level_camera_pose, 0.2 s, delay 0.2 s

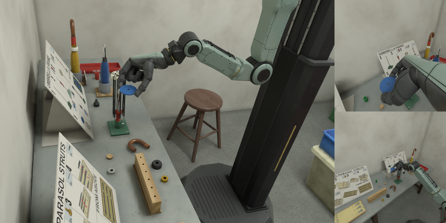R -77 490 858, -37 73 -58, -86 -3 51, 35, tips 20 18 149, 19 90 150, 8 54 76, -13 51 67. Base. Camera 757, 6 55 83, 99 -12 0
R481623464463573442414497551035t500500500i500500500m500500500r500500500 B500500500

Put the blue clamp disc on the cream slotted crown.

R473613484458571444419499559020t501511499i501490499m500499500r500499500
